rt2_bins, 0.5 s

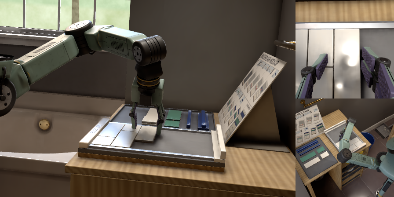R 667 -44 57, 13 40 -91, 93 -36 -2, 62. Base. Camera 378 -1171 360, 24 95 -19, 97 -23 7

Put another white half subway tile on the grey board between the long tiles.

0 147 186 150 124 121 128 125 128 128 128
